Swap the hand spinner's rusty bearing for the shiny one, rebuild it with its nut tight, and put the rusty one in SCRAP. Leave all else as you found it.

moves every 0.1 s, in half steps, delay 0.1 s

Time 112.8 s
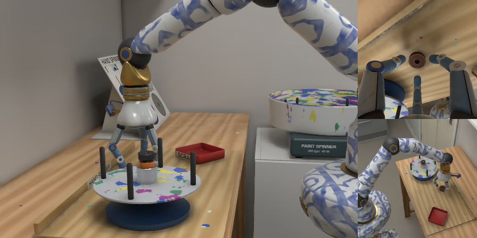C511 R475575495500600500594500535057t500463647i532518647m469518646e542478465

R501528498
R500514500
hold
hold
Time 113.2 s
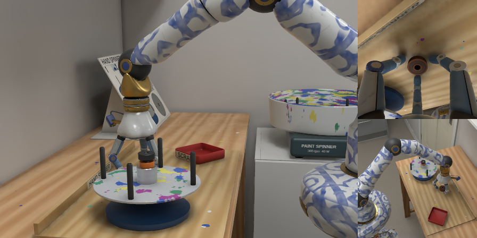C511 R475580495500600500594500535057t500463647i532518646m469518646e540480465

Rt500503500i498499501m502499501
Rt500506500i493496501m506496501
Ri496498500m504498500
Rt500506500i495497500m505497500
Rt500501499i498499499m502499499
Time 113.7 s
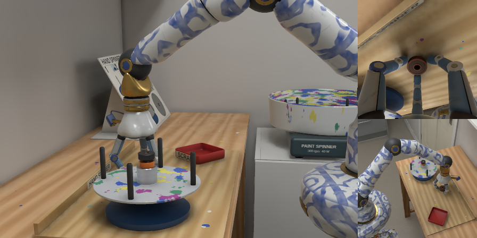C511 R475580495500600500594500535047t500469647i528516647m473516647e541480465

Rt500516494i479488491m521488491
Rt500530485i462478476m537479476
Rt500536479i458476467m541476467
Rt500529484i465480475m535480475
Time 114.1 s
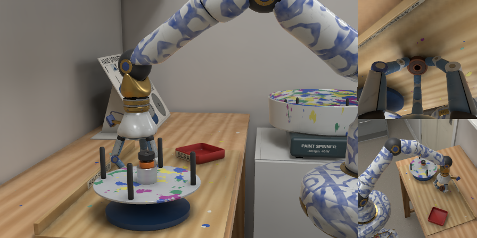C511 R475580495500600500594500535036t500474645i523513645m478513645e540480465

R500498500t500523489i471484483m528483483
R502494501t500521491i473485485m526484485
R507480509t500520491m525484485
R519466521i474485485
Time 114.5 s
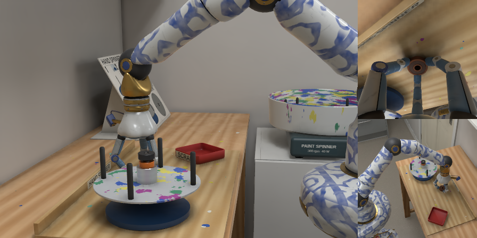C511 R475579495500600500594500535036t500474645i523513645m478513645e541480465

R540464545t500520491i475485486m525485486
R559468566m524486486
R569474579500500500500t500519492i476486487
R573478580m524486487
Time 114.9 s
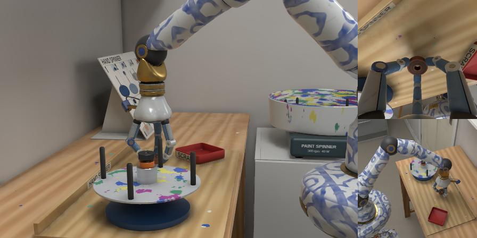C511 R485572506500600500594500535036t500474645i523513645m478513645e546473469

R573482580
R572488582
R572492582i476487488m523486488
R571498579
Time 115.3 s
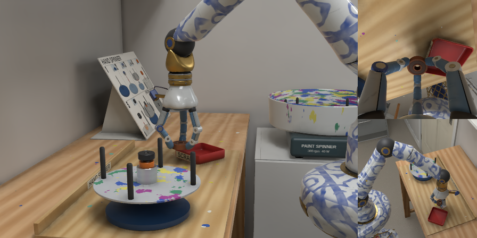C511 R502569524499600500594501535036t500474645i523513645m478513645e554466477

R557508565
R539516547t500518492i478487488m522487488
R520512524t500517493i478487489
Rm521487489
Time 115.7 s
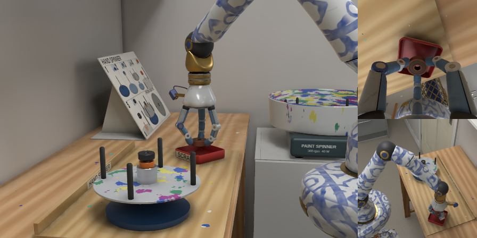C511 R513571536500600500594500535036t500474645i523513645m478513645e557465484

hold
hold
R499518502500496500500
R499538502500494500500
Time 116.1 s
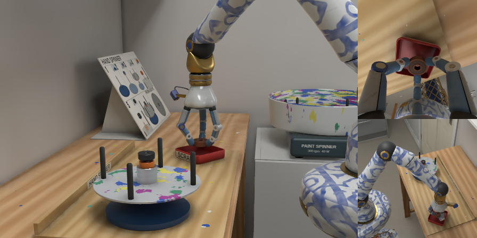C511 R513572537500600500593500535036t500473645i523513645m478513645e556465484

R499538502500496500500
R500526500i479488489
hold
R500502500
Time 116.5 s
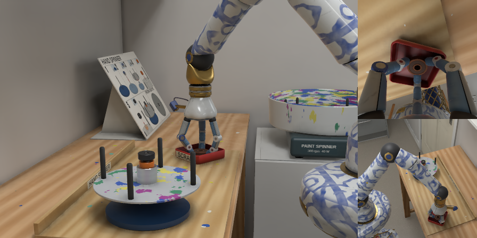C511 R513579537500600500593500538036t500474645i523513645m478513645e553468486

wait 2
Rt500509497i489494496m511493496
R500498500t500501500i499500500m501500500
Rt500499500i501500500m499500500
R498494499t500499500i501501500m499501500
R500470500t500498500i501501500m498501500
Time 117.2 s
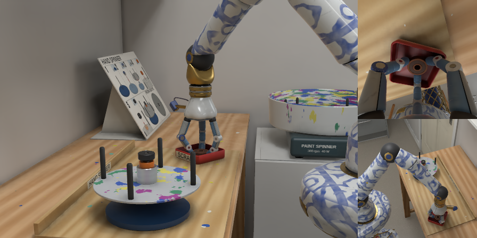C511 R513579537500600500593500538040t500472646i525514646m476514646e553468486

R503442499t500498500i502501500
R509418495t500495500i504502500m494503500
R515402489t500495500i505503500
R527398481
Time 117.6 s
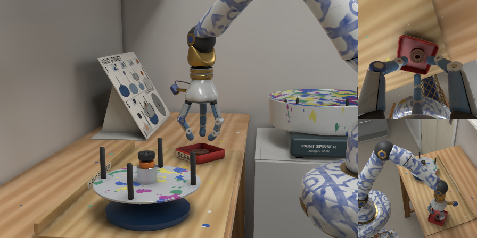C511 R514565536500600500593500538047t500468646i527516646m473515646e559463483

R536404476t500498500
R539416475m499501500
R533434477
R521462487
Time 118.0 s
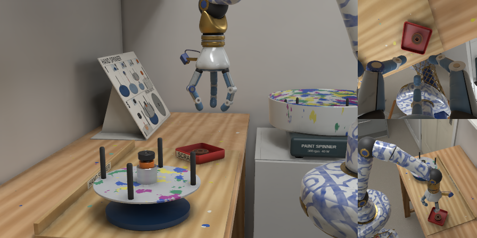C511 R522545531499600500593501538054t500465646i530518646m470517646e576454479

hold
hold
R500500500t500499500
hold
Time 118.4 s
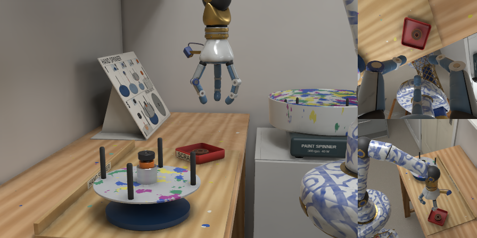C511 R523542530500600500593500538054t500465646i530518646m470518646e580452479

hold
hold
hold
hold
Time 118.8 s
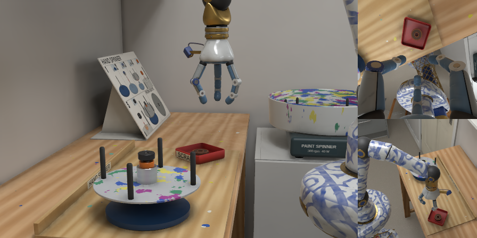C511 R523542530500600500593500538054t500464646i530518646m470518646e580452479

hold
hold
hold
hold
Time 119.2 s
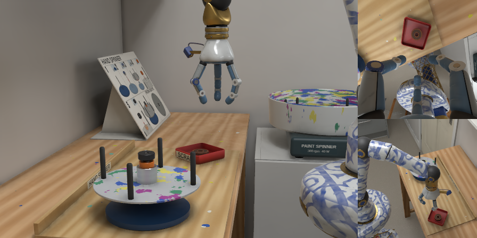C511 R523542530500600500593500538054t500464646i530518646m470518646e580452479

done
